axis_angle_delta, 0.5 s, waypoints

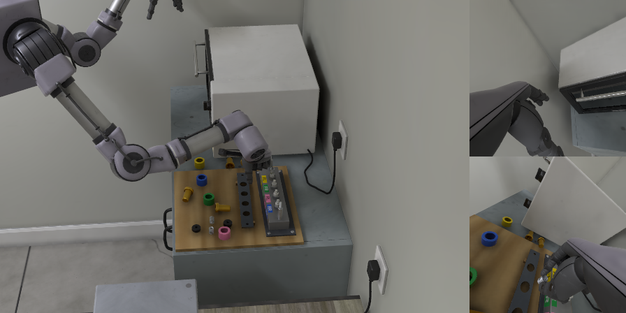R 520 -444 72, -1 1 -100, 70 71 0, 1, tips 14 34 124, 21 57 126, 5 43 68, -12 41 61, -27 38 55. L 617 192 328, 0 0 -100, -100 0 0, 96, tips 15 12 123, 26 -105 124, 5 -106 125, -16 -106 122, -40 -102 103. Base. Camera -442 -1766 1354, 45 66 -59, 82 -57 0

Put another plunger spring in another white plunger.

right position: 4.9 -4.0 1.7; rotation: -0.03 0.00 -1.00 14.4; gripper: 0.0; thumb: 0.1 0.6 -0.2; index: 0.0 -0.6 -0.2; middle: 0.0 0.0 0.0; ring: 0.0 0.0 0.0; little: 0.0 0.0 0.0
left position: 0.0 0.0 0.0
base: 0.0 0.0 0.0
